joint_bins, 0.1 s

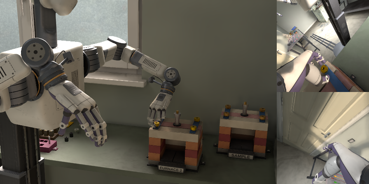R joints 97 89 -63 125 -92 88 -145, 420 -381 491, 0 0 -100, 100 0 0, 96, tips 15 -12 123, 21 106 124, 4 106 125, -13 107 122, -28 104 102. L joints 100 101 -120 107 120 -78 -103, 292 443 204, -1 0 -100, 18 98 0, 41, tips 15 -19 124, 24 -75 126, 6 -75 126, -10 -41 64, -22 -40 57. Torso joints 820. Base. Camera 929 -1181 896, -39 87 -30, 91 41 0

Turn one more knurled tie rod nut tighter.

128 128 128 128 128 128 128 255 128 128 128 128 128 128 128 128 128 128 128 128 128 128 128 140 132 123 131 125 122 133 110 128 128 128 128 128 128 128 128 128 128 129 129 128 128 129 128 128 128 128
